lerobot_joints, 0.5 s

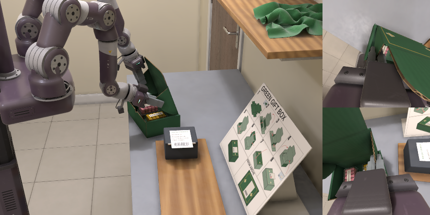R joints -29 31 66 88 33 -65 5, 477 -88 999, 88 -8 -47, -12 -99 -4, 6. L joints -11 27 40 95 -12 0 33, 476 105 1008, 32 -6 -95, 14 -98 12, 9. Torso joints 871. Base. Camera -74 -1398 1768, 34 80 -49, 92 -40 -2
{"right_j1.pos": -28.6, "right_j2.pos": 31.0, "right_j3.pos": 65.5, "right_j4.pos": 87.5, "right_j5.pos": 33.0, "right_j6.pos": -65.1, "right_j7.pos": 5.1, "right_grip.pos": 7, "left_j1.pos": -11.3, "left_j2.pos": 27.3, "left_j3.pos": 39.7, "left_j4.pos": 94.5, "left_j5.pos": -12.3, "left_j6.pos": -0.4, "left_j7.pos": 33.0, "left_grip.pos": 10, "t1.pos": 871.4, "forward.pos": 0.0, "left.pos": 0.0, "turn_left.pos": 0.0}

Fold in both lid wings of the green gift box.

{"right_j1.pos": -30.9, "right_j2.pos": 44.9, "right_j3.pos": 71.5, "right_j4.pos": 75.2, "right_j5.pos": 32.8, "right_j6.pos": -85.1, "right_j7.pos": 8.6, "right_grip.pos": 0, "left_j1.pos": -11.8, "left_j2.pos": 20.8, "left_j3.pos": 58.4, "left_j4.pos": 94.1, "left_j5.pos": -0.3, "left_j6.pos": -26.0, "left_j7.pos": 20.0, "left_grip.pos": 10, "t1.pos": 871.2, "forward.pos": 0.0, "left.pos": -0.1, "turn_left.pos": 0.0}
